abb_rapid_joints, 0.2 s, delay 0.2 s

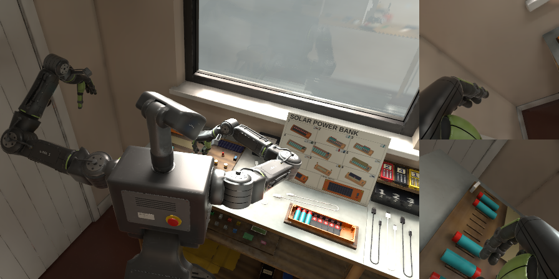R joints 69 37 -74 99 87 -52 -19, 479 -23 61, 3 13 -99, 28 95 14, 22, tips 15 29 125, 23 65 125, 7 66 125, -10 40 66, -21 39 59. L joints 111 83 -67 102 89 -97 18, 401 446 337, 0 0 -100, -100 0 0, 96, tips 15 12 123, 21 -106 124, 4 -106 125, -13 -107 122, -28 -104 102. Torso joints 331. Base. Camera -607 -230 1006, 78 12 -62, 17 -98 3
T_ROB_R: MoveAbsJ [68.5,36.8,-73.5,98.9,87.1,-52.4,-18.8], vmax, fine, tool0;
T_ROB_R: g_MoveTo 21.7;
T_ROB_R: Set_thumb [15.1,28.6,124.6];
T_ROB_R: Set_index [23.3,64.9,125.1];
T_ROB_R: Set_middle [6.7,65.6,125.4];
T_ROB_R: Set_ring [-9.7,40.2,66.0];
T_ROB_R: Set_little [-21.4,39.0,59.5];
T_ROB_L: MoveAbsJ [110.6,83.0,-67.3,101.7,89.4,-96.7,18.2], vmax, fine, tool0;
T_ROB_L: g_MoveTo 96.0;
T_ROB_L: Set_thumb [15.1,12.0,123.1];
T_ROB_L: Set_index [21.1,-105.6,124.2];
T_ROB_L: Set_middle [4.0,-106.2,125.3];
T_ROB_L: Set_ring [-12.5,-106.9,121.5];
T_ROB_L: Set_little [-28.1,-104.4,102.2];
Set_torso [331.4];
Set_base [0.0,0.0,0.0];

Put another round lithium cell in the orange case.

T_ROB_R: MoveAbsJ [68.4,37.1,-73.5,99.2,87.2,-52.3,-18.9], vmax, fine, tool0;
T_ROB_R: g_MoveTo 21.5;
T_ROB_R: Set_thumb [15.0,28.7,124.6];
T_ROB_R: Set_ring [-9.7,40.2,66.2];
T_ROB_R: Set_little [-21.3,38.9,59.0];
Set_base [0.0,-0.2,0.0];
